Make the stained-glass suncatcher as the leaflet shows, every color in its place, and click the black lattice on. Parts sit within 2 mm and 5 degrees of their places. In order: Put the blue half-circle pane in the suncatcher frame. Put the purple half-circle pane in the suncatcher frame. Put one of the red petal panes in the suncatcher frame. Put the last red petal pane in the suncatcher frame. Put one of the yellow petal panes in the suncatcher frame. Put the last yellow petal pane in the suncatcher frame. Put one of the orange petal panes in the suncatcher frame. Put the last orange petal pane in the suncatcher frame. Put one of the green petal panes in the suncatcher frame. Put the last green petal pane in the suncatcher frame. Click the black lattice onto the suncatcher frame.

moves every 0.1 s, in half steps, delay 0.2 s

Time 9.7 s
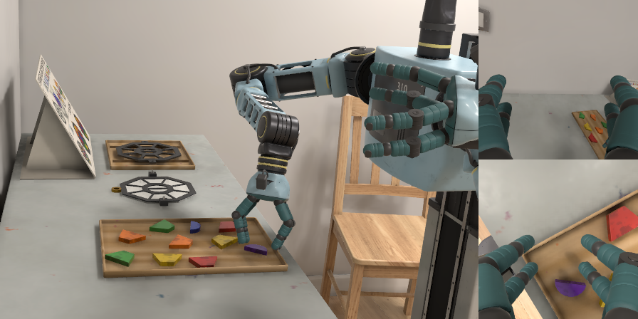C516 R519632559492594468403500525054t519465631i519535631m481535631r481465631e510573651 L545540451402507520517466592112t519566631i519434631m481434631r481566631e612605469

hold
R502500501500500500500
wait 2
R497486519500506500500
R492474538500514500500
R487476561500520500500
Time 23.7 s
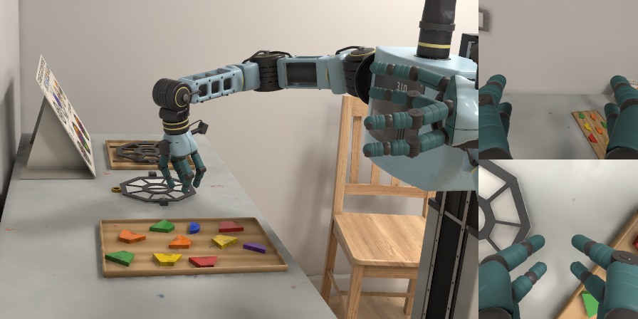C516 R472629632514598516578499438029t519478631i519523631m481523631r481478631e522566675 L545540451402507520517466593112t519566631i519434631m481434631r481566631e612605469

R465498579505450503500
R465500579505450503500
R466502577508450502500
R465504574508450502500
R467504571509450500500
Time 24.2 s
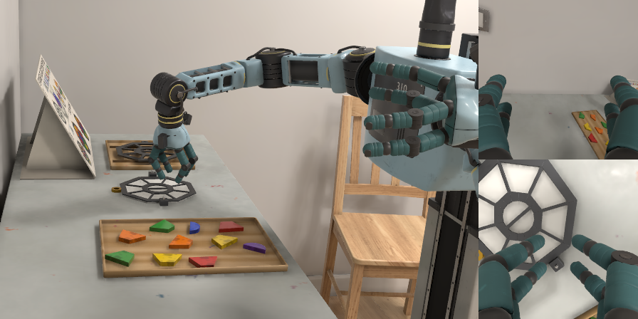C516 R465628648505597522595502468029t519478631i519523631m481523631r481478631e525564679 L545540452402507520517466593112t519566631i519434631m481434631r481566631e612605469

R466506568509450500500
R469508563511450501500
R471512557512452499500
R477518546512452499500
R482522536512456499500
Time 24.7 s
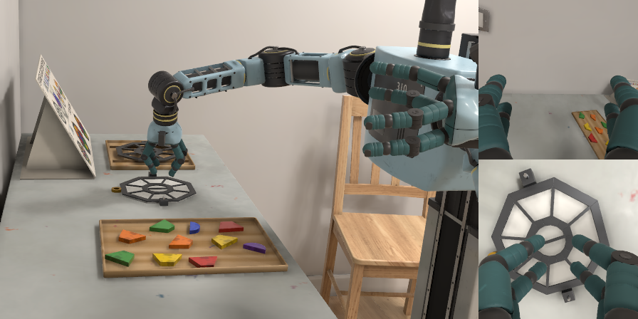C516 R457630662497596528600502503029t519478631i519523631m481522631r481478631e527564680 L545540452402507520517466593112t519566631i519434631m481434631r481566631e612605469

R489518521509468500500
R495510511
hold
R502500501500498500500
hold
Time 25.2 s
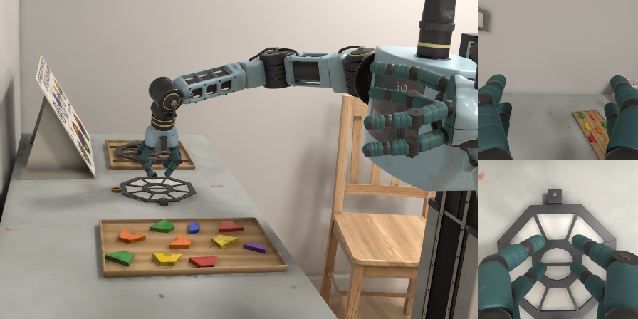C516 R454633668491594532597500526029t519478631i519523631m481522631r481478631e527565681 L545540452402507520517466593112t519566631i519434631m481434631r481566631e612605469

hold
hold
R507488490497514501500t500488500i500512500m500512500r500488500
R514478480492530503500t500486500i500514500m500514500r500486500
R522472466490542502500
R527472455490546502500
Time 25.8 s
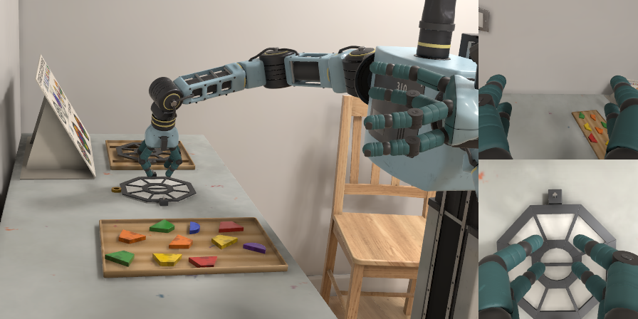C516 R455632667492595531598501521045t519469631i519530631m481530632r481470631e527564681 L545540452402507520517466593112t519566631i519434631m481434631r481566631e612605469

R532478445490546502500
R533480438490548502500
R536484433491548500500
R537486431494548499500e485496486
R539486428494548499500
